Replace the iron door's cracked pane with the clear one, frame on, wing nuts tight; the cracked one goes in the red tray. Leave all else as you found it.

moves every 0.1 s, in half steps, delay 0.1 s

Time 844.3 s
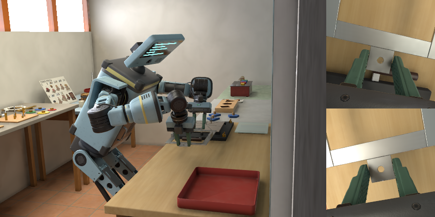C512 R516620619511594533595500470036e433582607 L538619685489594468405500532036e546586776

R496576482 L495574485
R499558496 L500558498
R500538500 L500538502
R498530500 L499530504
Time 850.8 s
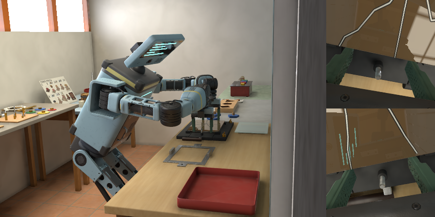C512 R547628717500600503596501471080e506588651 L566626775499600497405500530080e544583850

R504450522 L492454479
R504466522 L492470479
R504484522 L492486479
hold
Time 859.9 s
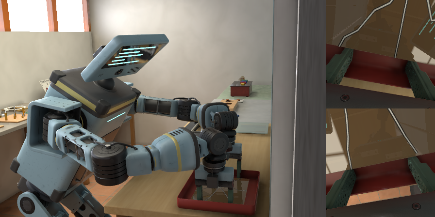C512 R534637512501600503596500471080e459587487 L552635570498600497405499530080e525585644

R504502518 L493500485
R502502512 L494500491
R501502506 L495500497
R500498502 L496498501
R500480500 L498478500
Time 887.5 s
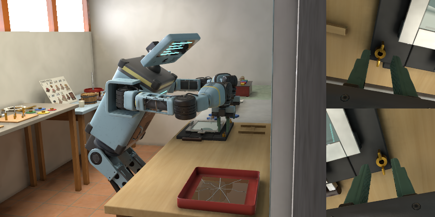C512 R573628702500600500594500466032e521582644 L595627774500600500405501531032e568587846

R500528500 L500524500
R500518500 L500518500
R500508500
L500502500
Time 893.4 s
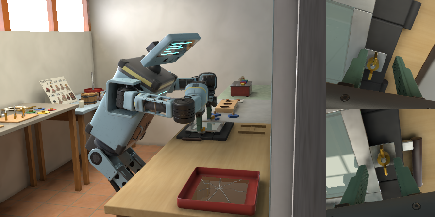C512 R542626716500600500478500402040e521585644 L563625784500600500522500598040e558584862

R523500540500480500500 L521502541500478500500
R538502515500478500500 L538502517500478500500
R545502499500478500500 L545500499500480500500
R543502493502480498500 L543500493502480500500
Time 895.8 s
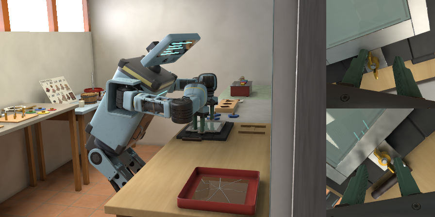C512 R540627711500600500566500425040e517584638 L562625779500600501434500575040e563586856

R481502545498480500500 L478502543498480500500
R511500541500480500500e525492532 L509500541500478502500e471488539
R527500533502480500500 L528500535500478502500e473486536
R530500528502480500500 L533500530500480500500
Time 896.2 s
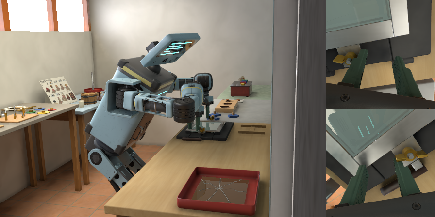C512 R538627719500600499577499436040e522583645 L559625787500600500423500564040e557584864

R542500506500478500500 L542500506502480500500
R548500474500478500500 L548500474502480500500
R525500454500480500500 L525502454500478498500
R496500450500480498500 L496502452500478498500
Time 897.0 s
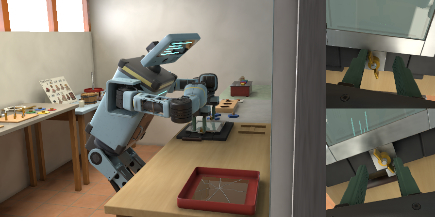C512 R542627708500600500593500463040e515584636 L564626776500600501407500537040e565586852

R495500507 L495500507498488500500
R515500511500496500500 L515500511
R526502519 L528502519
R529504523 L529506523
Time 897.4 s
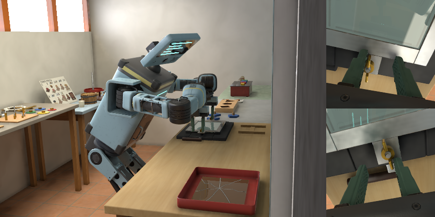C512 R542627710501600500596499470040e516584638 L564626777500600500405500530040e564586854

R520504516 L520504516
hold
hold
L498500500
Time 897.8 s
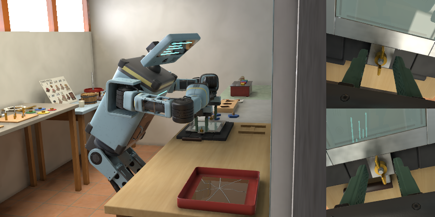C512 R546628712500600500596500470040e518584640 L568626780500600500405500530040e563586856

R500500500500500500460 L500500502500500500460
hold
L500500500
hold
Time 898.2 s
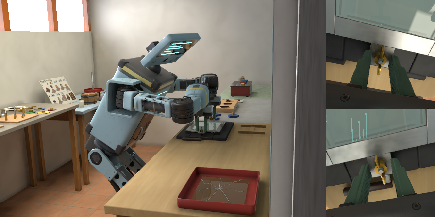C512 R546628712500600500595499470018e518584640 L568626780500600500405500530017e562586856

hold
hold
R500500500500508500500 L498500500500508500500
R500500500500544502500 L498500498500544500500e500492502
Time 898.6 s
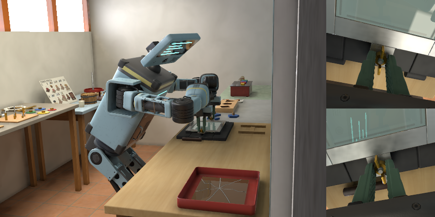C512 R546628712500600500595499468017e518584640 L568626780500600500405500532017e562586856

R500500500500582502500 L500500498500582500500
R500500500500600502500 L498500498500600500500
R500500500500604500500e500498500 L498500500500602500500
R500500500500606502500 L500500500500604498500
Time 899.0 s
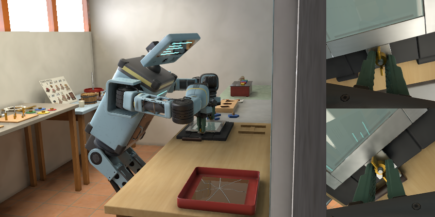C512 R546628712500600500554500416016e518585640 L568626780500600500445500584016e562586856

R500500500500606502500 L500500500500604500500
R500500500500606502500 L500500500500604500500
R500500500500606502500 L500500500500604500500e500496500
R500500500500606502500 L500500500500604498500
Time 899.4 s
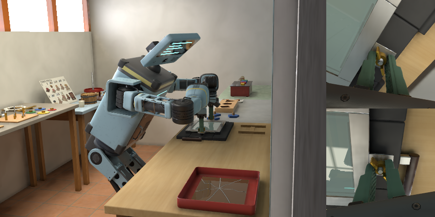C512 R546628713500600500480500402016e518585641 L568626780500600500518500598016e562586856

R500500500500600500500 L500500500500598498500
R500500498500564500500 L500500500500564500500
R500500498500526500500
hold
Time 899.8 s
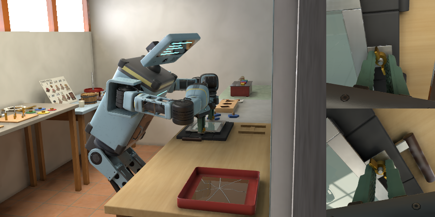C512 R546628713501600499439500421016e518586641 L568626780500600499559500581016e562586856

hold
R500500498502506500529 L500500500500504500530
hold
R500500500500502500500
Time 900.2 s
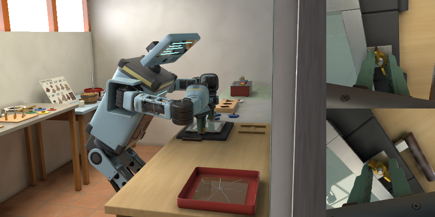C512 R546628712501600500437501423041e518586640 L568626780500600499560500580032e562586856

hold
hold
hold
R500494500 L500496500
R500474500e501470496 L500476500
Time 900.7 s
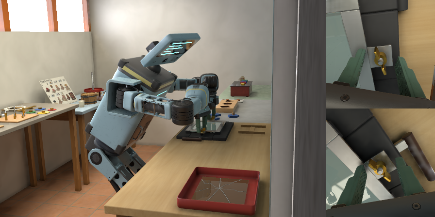C512 R546628712501600500437500423045e518586641 L568626780500600499561500579046e562586856

R498450500e504440497 L498452500
R489430496e499436494 L493434504
R477422488500500502534e489436488 L486424511500500500534e501452504
R454426477e474444473 L467426527e488450521
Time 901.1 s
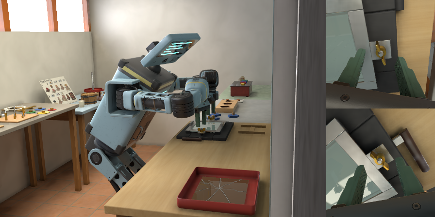C512 R544616712501600500437500423045e518573639 L567615781500600499561501579046e563579856

R432434467e461454459 L446434544e475460536
R420438461 L437436552
R422444461500500502500 L439440550
R436452468e449452464 L451450541502500502500
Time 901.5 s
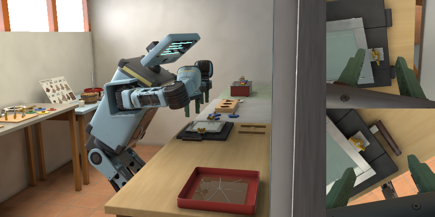C512 R530601705501600500436500423079e508564630 L556600790501600499561500579049e557571864

R452464475e455456471 L463464530
R475480487 L479480517
hold
R500500500
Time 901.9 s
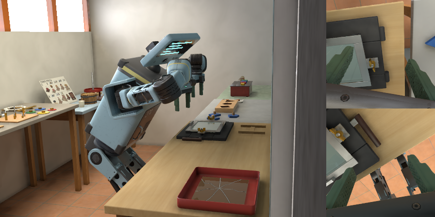C512 R521595700500600500436500423079e502558627 L549594796501600500561500579080e554569867

hold
hold
hold
hold
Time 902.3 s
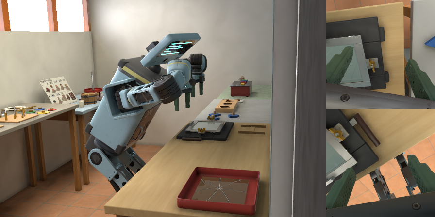C512 R521595700500600500436500423079e502558627 L549594796500600500561500579080e554569867

hold
hold
hold
hold
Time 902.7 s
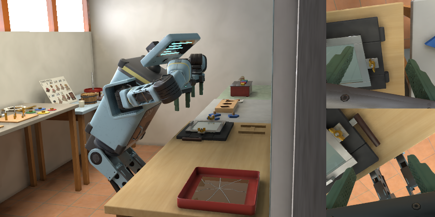C512 R521595700500600500436500423079e502558627 L549594796500600500561500579080e555569867

hold
hold
hold
hold
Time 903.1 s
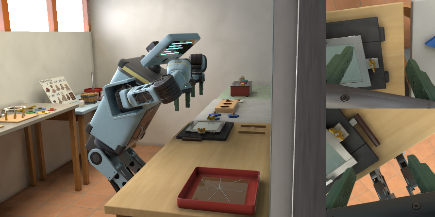C512 R521595700500600500436500423079e502558627 L549594796500600500561500579080e555569867

done
